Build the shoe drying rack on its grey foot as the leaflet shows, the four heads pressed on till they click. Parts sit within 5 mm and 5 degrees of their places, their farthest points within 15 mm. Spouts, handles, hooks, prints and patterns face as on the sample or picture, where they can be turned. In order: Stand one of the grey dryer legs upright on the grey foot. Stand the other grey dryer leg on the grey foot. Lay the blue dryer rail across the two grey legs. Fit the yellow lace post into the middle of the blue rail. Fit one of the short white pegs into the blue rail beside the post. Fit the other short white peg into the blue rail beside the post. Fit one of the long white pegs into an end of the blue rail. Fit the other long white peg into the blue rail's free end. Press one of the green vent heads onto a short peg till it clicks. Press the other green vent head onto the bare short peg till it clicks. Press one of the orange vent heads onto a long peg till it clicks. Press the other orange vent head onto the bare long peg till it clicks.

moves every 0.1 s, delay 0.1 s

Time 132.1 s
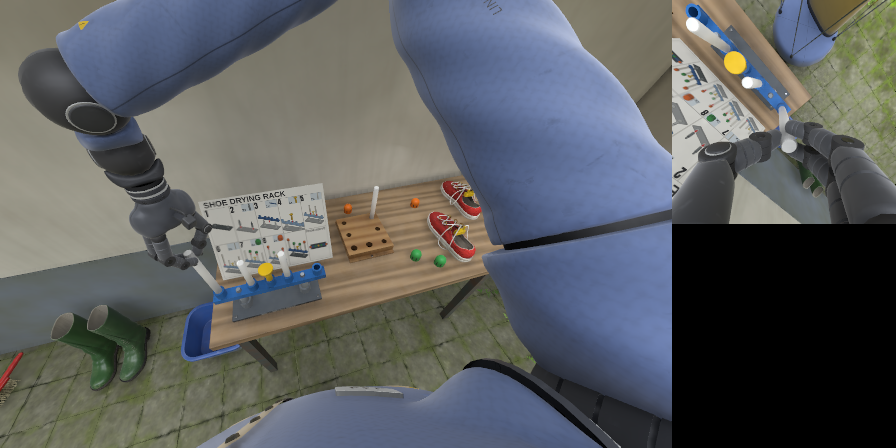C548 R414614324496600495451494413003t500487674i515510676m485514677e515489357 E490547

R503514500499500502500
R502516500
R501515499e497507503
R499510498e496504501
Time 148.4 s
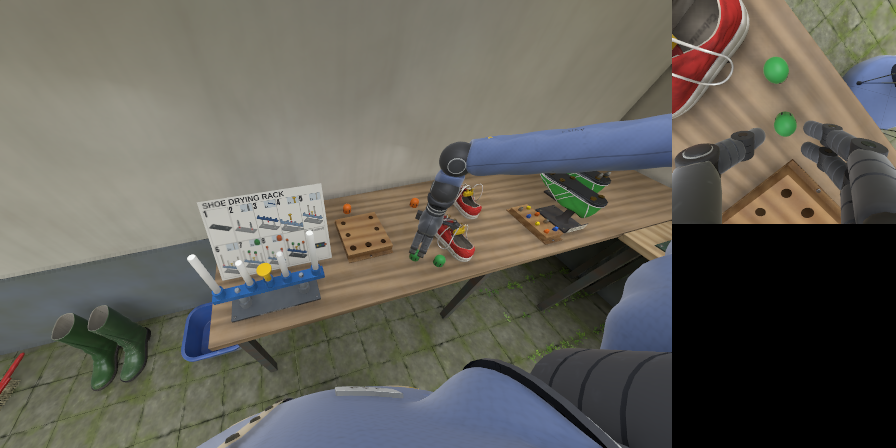C548 R578672374500600499451500413048t500464676i515534678m485534678e664541327 E490547

R499498499
hold
R499498499
R499502499
R498510499
R498517499
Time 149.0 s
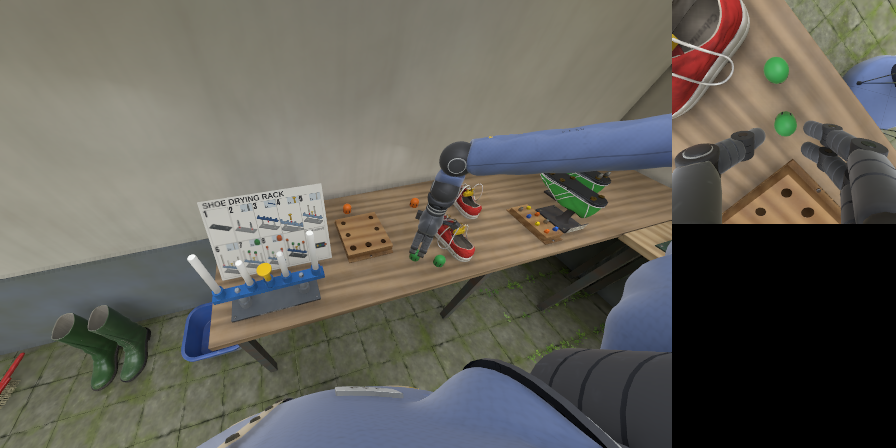C548 R578673374500600500451500413048t500464676i515534678m485534678e663542328 E490547

R499521499e500519502
R499520499t500505500i500495500m500496500e502521500
R500515499501500500500e502516499
R499509499i500495500m500496500
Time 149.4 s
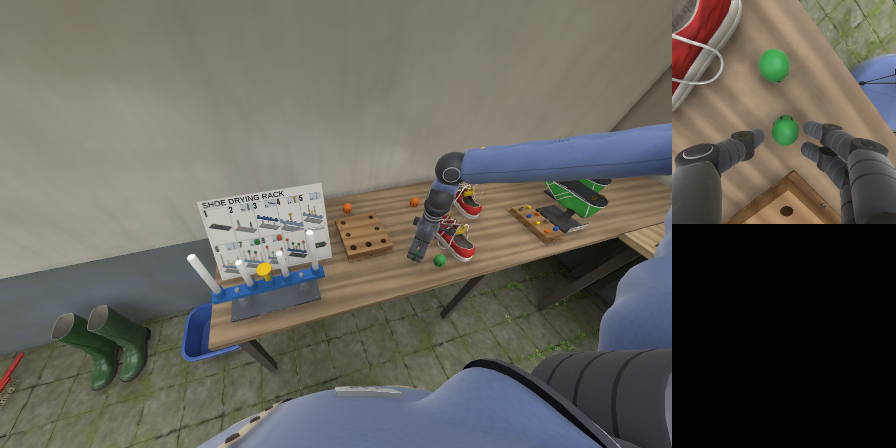C548 R578682374500600499451499413044t500466676i515533678m485533678e663548329 E490547

Rt500504500i500495500m500496500
Rt500504500i500495500m500496500
Rt500504500i500495500m500496500
Rt500504500i500495500m500496500
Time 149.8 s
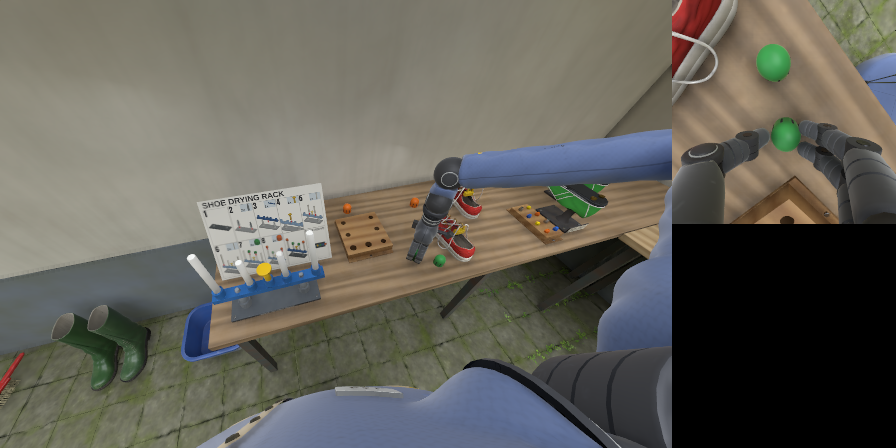C548 R578684374500600500451500413034t500471676i515527678m485528678e663549329 E490547

Rt500504500i500495500m500496500
Rt500499500i500499500m500496500
Rt500499500m500496500
Ri500500499m500496500
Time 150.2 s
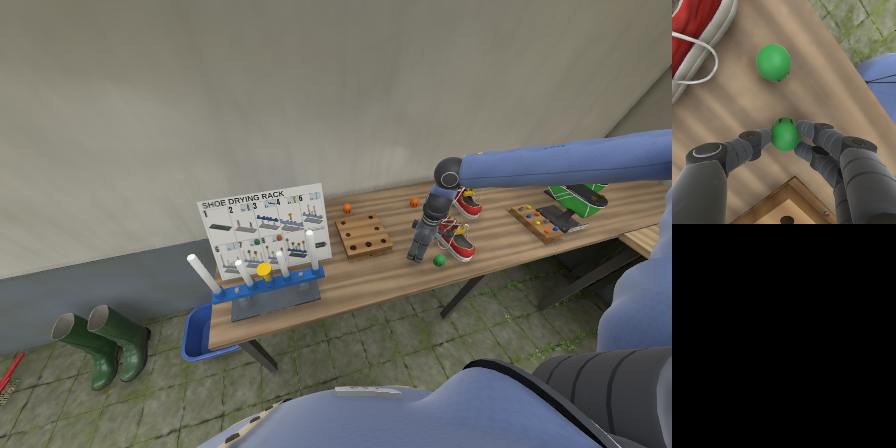C548 R578684374500600500451500413029t500472677i515525678m485524678e663549329 E490547

Rm500496500
Rt500515495i500489496m500491497
R499494499t500527489i500479493m500482493
R499484499t500533485i500475491m500477490
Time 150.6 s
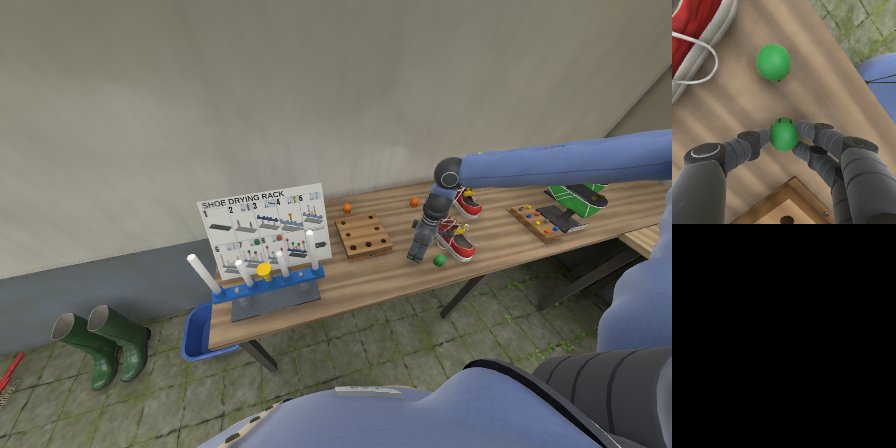C548 R578684374500600500451500413026t500474676i515522677m485522678e663549329 E490547

R497472498t500530486i500477491
R493461497500499500500i500476491m500476490
R486454496500498500500t500531485i500474490m500475489e500483498
R478452493499497500500t500535483i500471488m500471487e495479504
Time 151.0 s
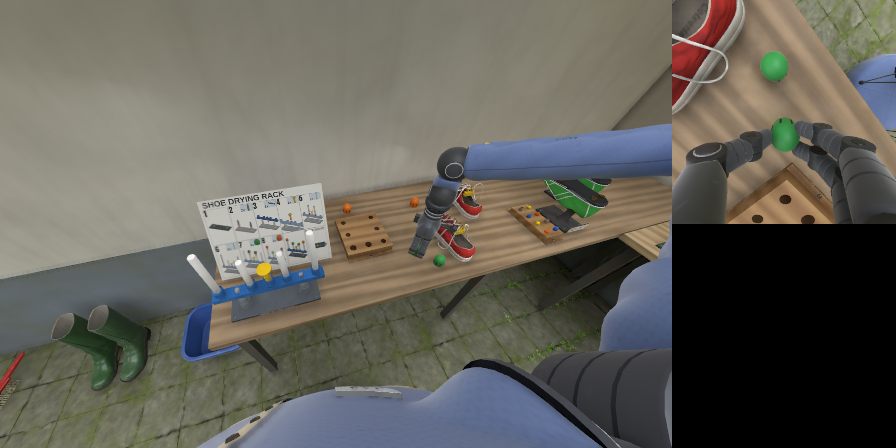C548 R576671373500600500452500413024t500476675i515522677m485521678e664543327 E490547

R471454490499496500500t500539479i500468486m500468485e487478511
R466456489499496499500t500540478i500467485m500467484
R463458489499496499500
R461460488499496500500
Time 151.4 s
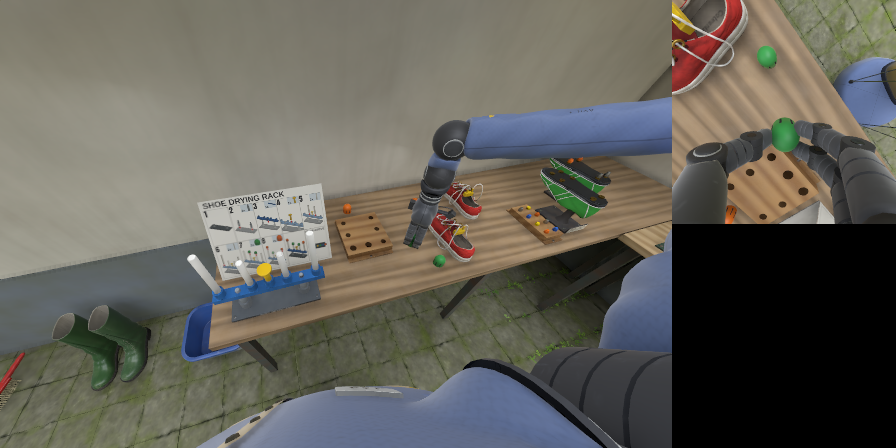C548 R564653369500600500456500410023t500476675i515522677m485521678e657534333 E490547

R460463487499496500500e478478518
R459464486499496500500e474475519
R457465486499496500500e471476520
R456466486499496501500e471477518
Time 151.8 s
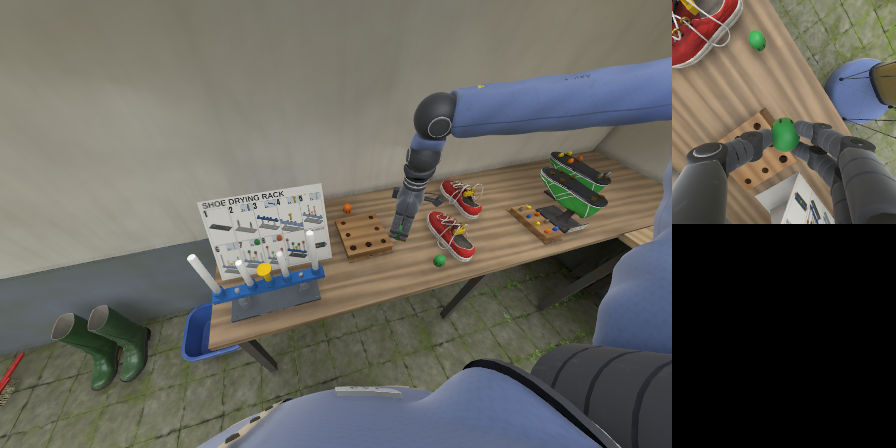C548 R547637364500600500462500408023t500476675i515522677m485521678e646523342 E490547

R455468486499496501500e468469516
R455468486499496500500e462451512
R455469485500496500500e457446508
R454470485500495500500e460459508
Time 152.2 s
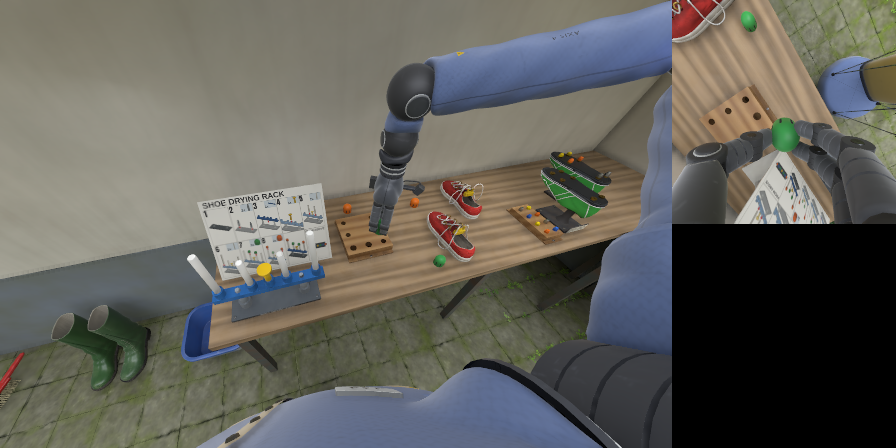C548 R529623359500600499467499406023t500476675i515522677m485521678e627503348 E490547

R453471485499495501500e463472509
R453473485499496501500
R453475485499496501500
R452476484499496501500e461483509
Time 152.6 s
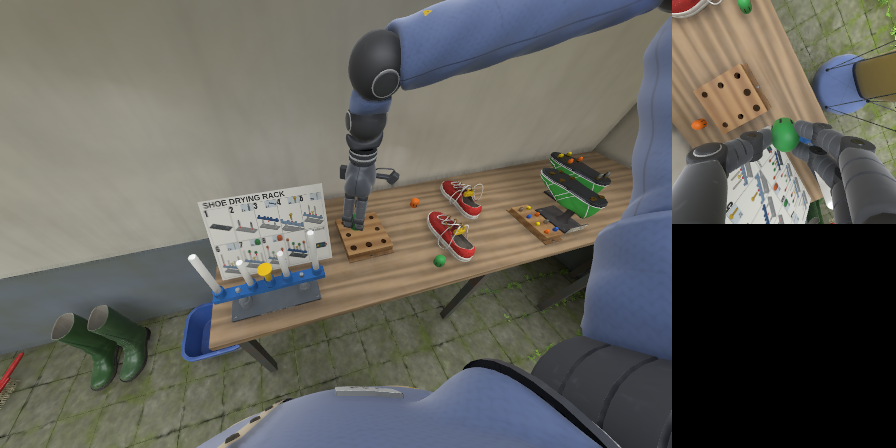C548 R510612353500600499473499404023t500476675i515522677m485521678e609492353 E490547

R451476484499496501500e459482507
R450478484500495501500e457483506
R450481483500495500500t500536482i500470487m500470486e456487507
R449484483499495500500t500539478i500467484m500467483e454490507
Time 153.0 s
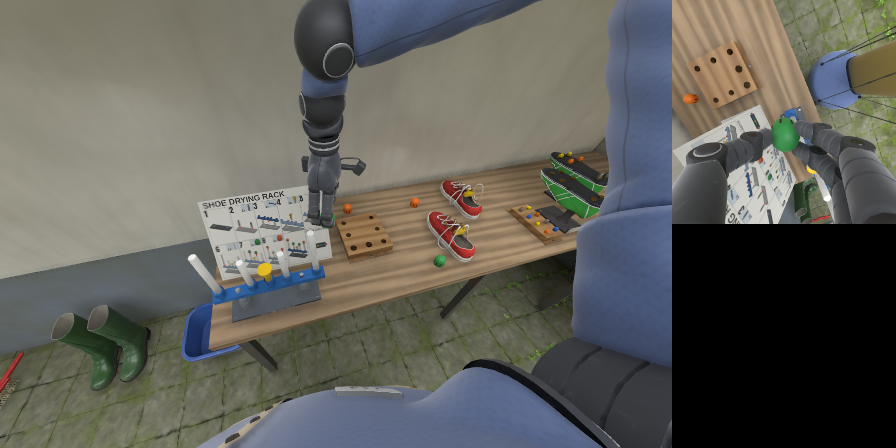C548 R489602346500600499480499402023t500476675i515522677m485521678e589483356 E490547

R448488483499495501500t500536482i500470487m500470486e454492506
R448494483499495501500t500540478i500467484m500467483e453495506
R452503484500495501500m500467484e453502508
R459515486500495501500t500538480i500468485m500468484e459510510
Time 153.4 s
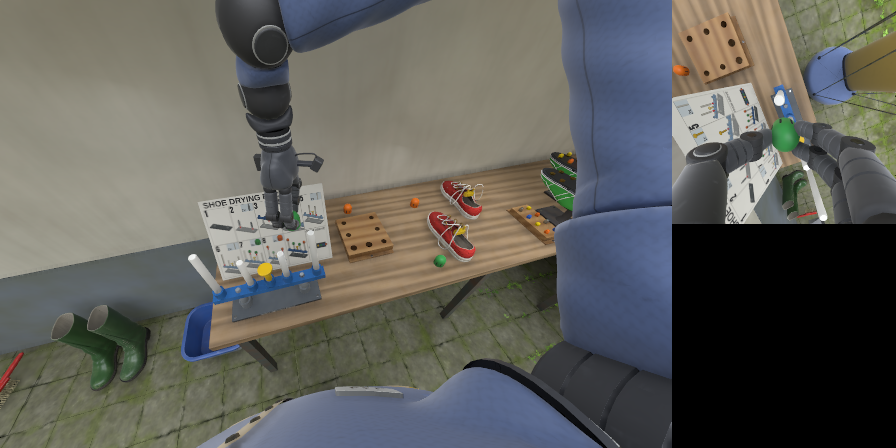C548 R467599340500600498487498401023t500476675i515522677m485521677e567480358 E490547

R471521490e470515511
R485522494500499501500t500539479i500466485m500467484e483515510
R495516497i500466484
R499507498
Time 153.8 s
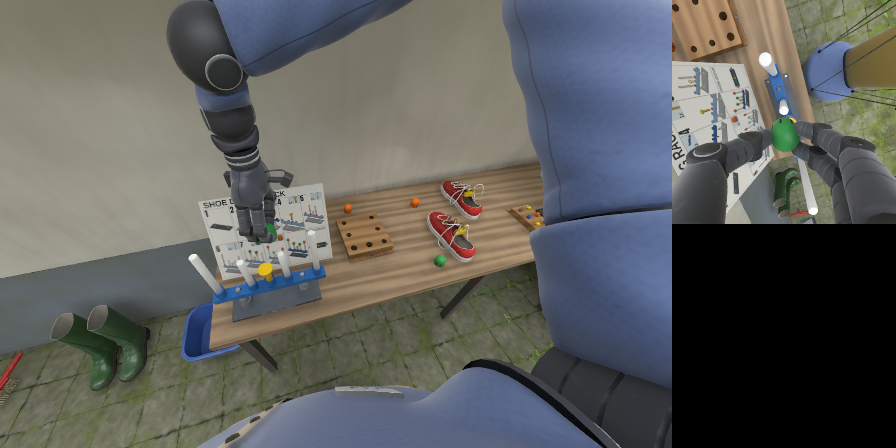C548 R457608336500600497491497400023t500476675i515521677m485521677e557485361 E490547

Rt500538480i500468485m500468484
Rt500533484i500472488m500472487
Rt500528488i500476490m500476490
hold
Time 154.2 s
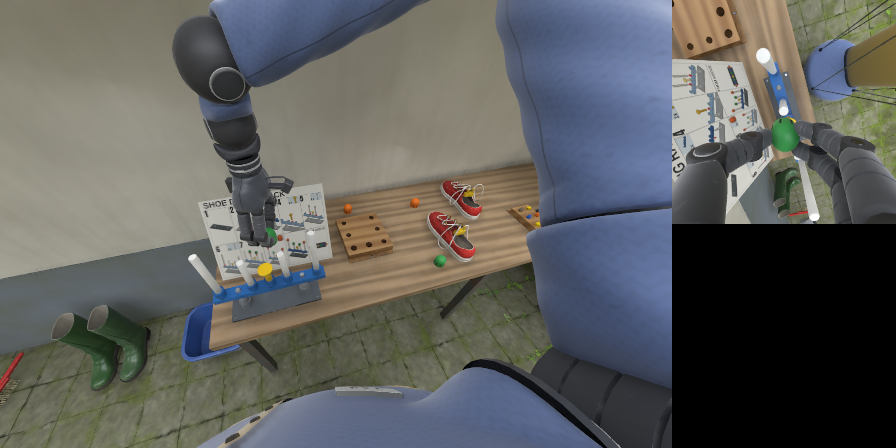C548 R457609336500600498491498400023t500476675i515521677m485521677e557485362 E490547

R500501499
R503508499
R505516499499500500500
R507523499
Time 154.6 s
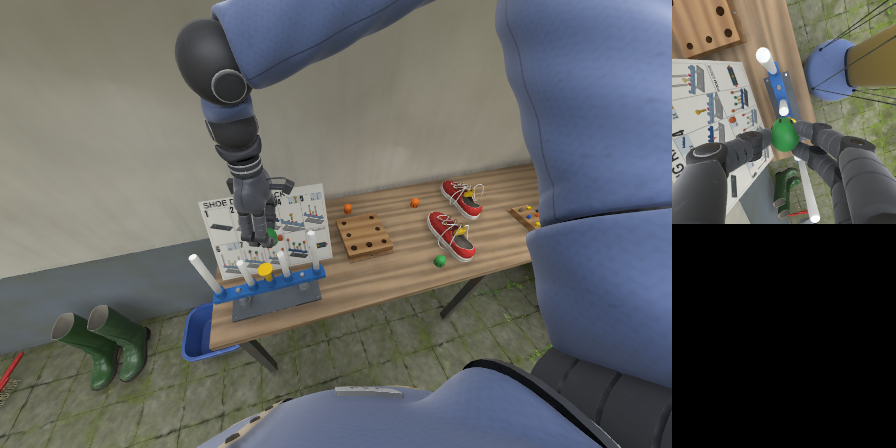C548 R458611336500600497491497400023t500475676i515521677m485521677e557488363 E490547

R508525499
R507521498
R503515499500500500500
R501511498e499508503
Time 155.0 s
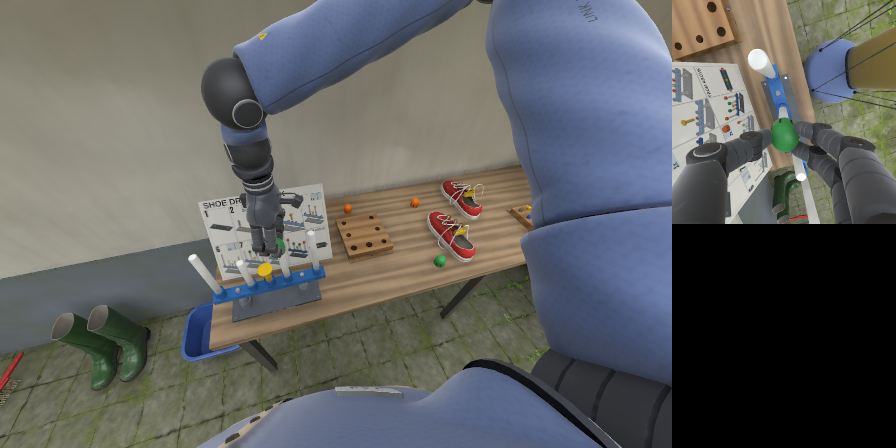C548 R461621336499600496491496400023t500475676i515521677m485521677e558495366 E490547

R500510499e498506502
R499506499
Rt500530486i500474489m500474488
Rt500534483i500471487m500471486
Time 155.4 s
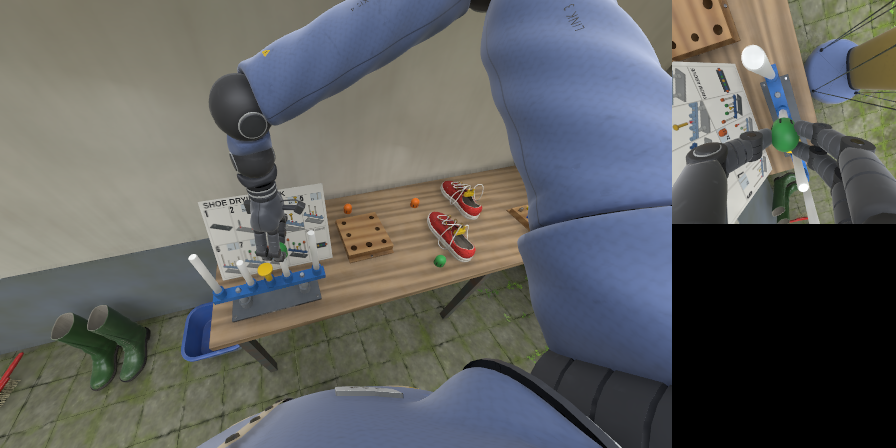C548 R461624336500600496491496400023t500475676i515521677m485521677e557496367 E490547

Rt500538480i500468485m500468484
Rt500540479i500466484m500467484
R499504498
R499507498
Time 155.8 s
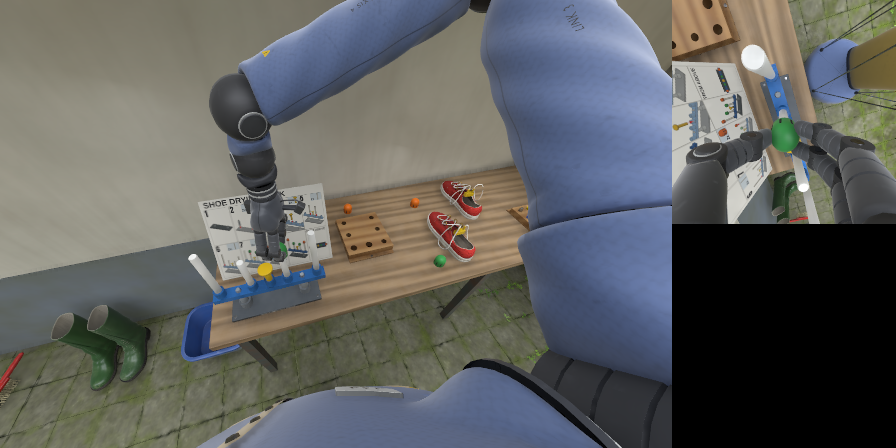C548 R461625336500600496491496400023t500476675i515521677m485521677e557496367 E490547

R500509498
R500509499
R500511499t500540478i500467485m500468485
R499512499
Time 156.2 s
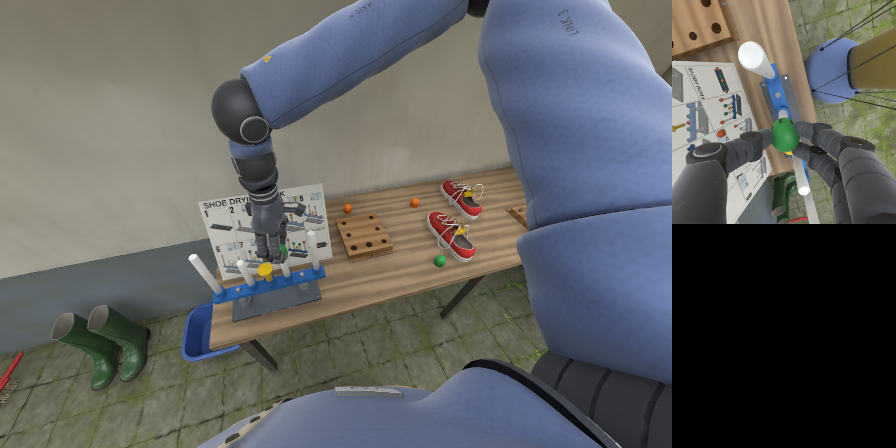C548 R461627337499600496491496400023t500476675i515521677m485521677e557498368 E490547

hold
hold
R499504499t500533484i500473489m500474489
R499500499t500513496i500489497m500489497
R499499499t500499500i500501500m500501500
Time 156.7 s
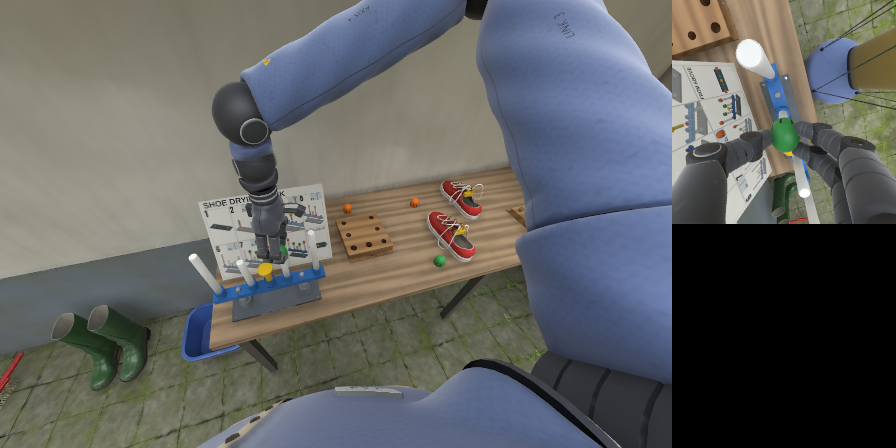C548 R461627337500600496491496400023t500476675i515522677m485521677e557498368 E490547

R499498499t500498500i500502500m500502500
R500489498t500497500i500503500m500503500
R501478498500499500500t500497500i500503500m500503500
R508465500t500490500i500510500m500511500e518477488
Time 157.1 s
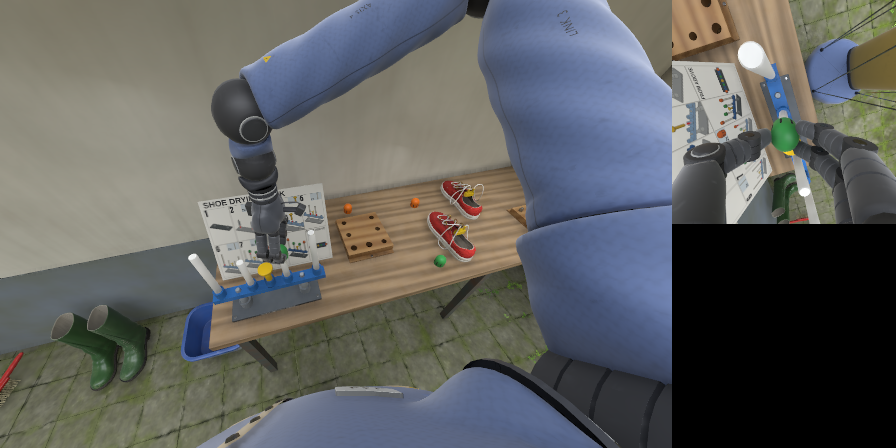C548 R462624336500600496491496400029t500473676i515525677m485524678e559495366 E490547

R517460503500499500500t500493500
R531466506500498500500t500495501m500508500
R544477509500497499500t500498501
R551489511500497499500e556495488
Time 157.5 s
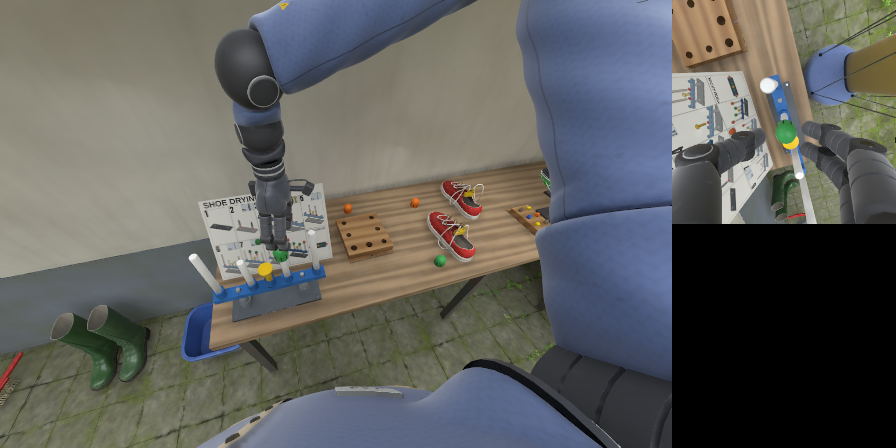C548 R472610339499600496494496400046t500465676i515534678m485534678e576487361 E490547

R552499511501497499500e556501489
R552506510501497499500e555507489
R552510510500497499500e554513489
R551513511501497499500e554516489
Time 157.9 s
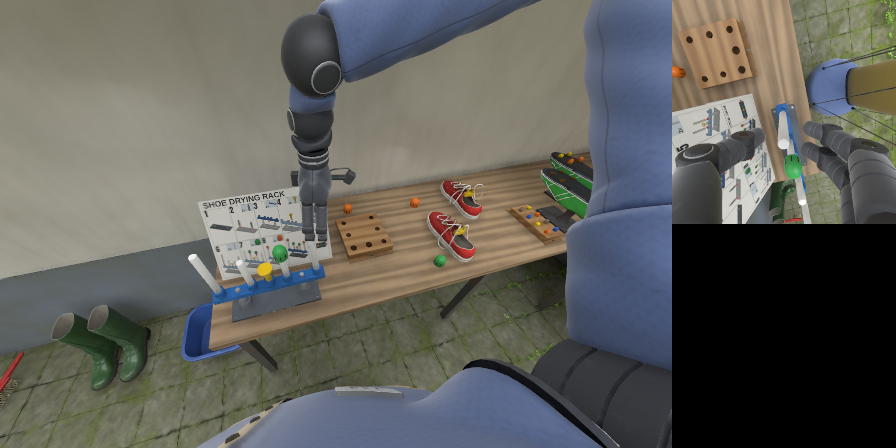C548 R494610344499600497499497400048t500464677i515534678m485534678e599489355 E490547

R551515510501497499500e552519488
R550518510501498499500e551520486
R549519510501498499500e550521484
R549520510501498499500e549524483
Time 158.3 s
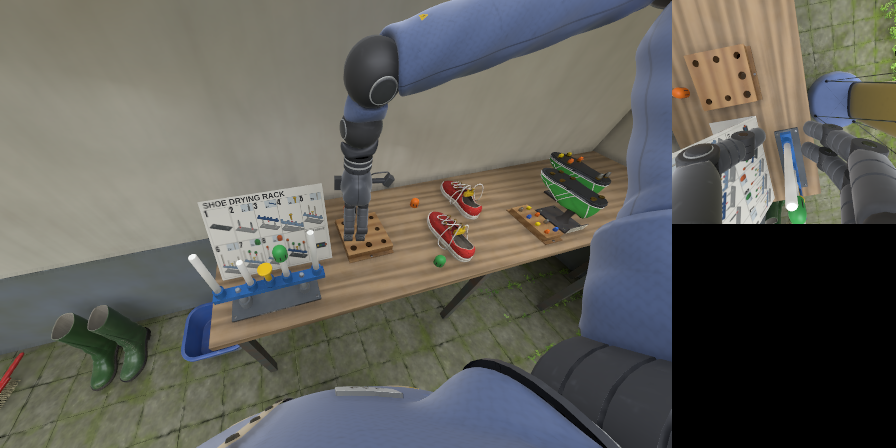C548 R516617349499600497503497400048t500464677i515534678m485534678e621497349 E490547

R549521510501497499500e548525481
R548522509e546526479
R548523509501498499500e544527477
R547524510501498499500e543528476
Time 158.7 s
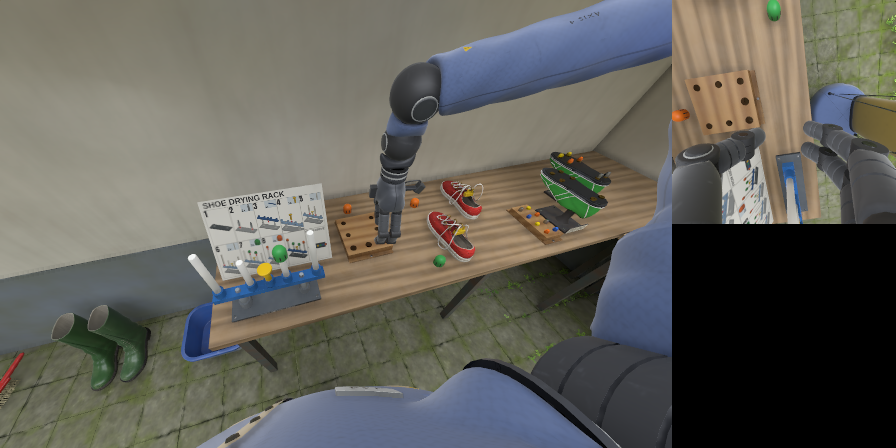C548 R537627353499600498506498400048t500464677i515534678m485534678e641508340 E490547

R547524510501498499500e541529475
R547525510501498499500e539529473
R546526509501497499500e537528472
R546527509e535529471
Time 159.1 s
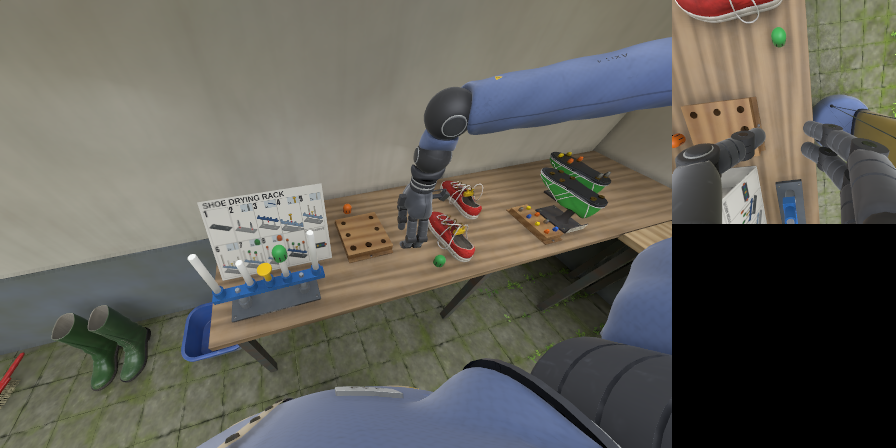C548 R558638358499600498510498400048t500464677i515534678m485534678e657520329 E490547

R545527509501498499500e532528471
R545529509501498499500e528527472
R544529509501498499500e525526473
R543530509501498499500e524526473
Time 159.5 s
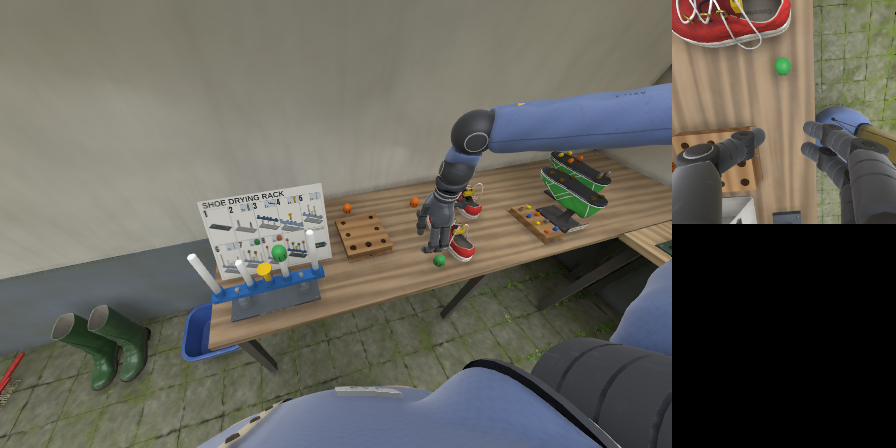C548 R578651362500600498513498401048t500464677i515534678m485534678e669531317 E490547

R542532508502497499500e521524474
R537531508i500500501
R531530506501498499500
R521524504
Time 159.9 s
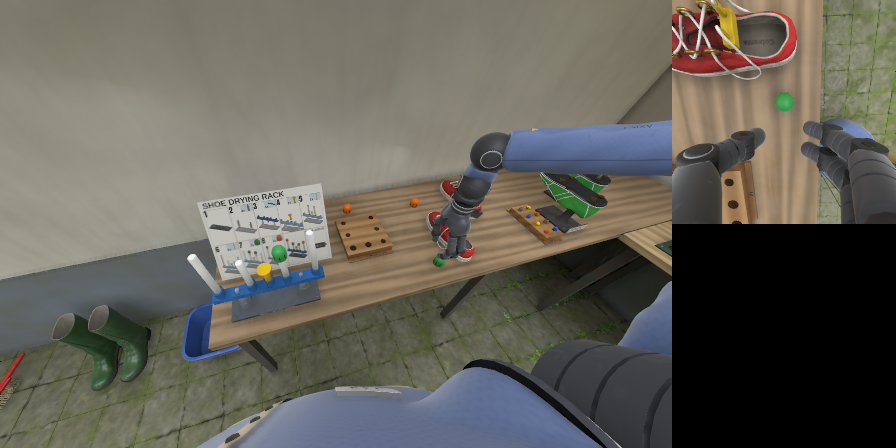C548 R595666366500600499516499401048t500464677i515534678m485534678e676540309 E490547

R511518502e506517493
R504509501501500500500e505514494
Re503507496
hold
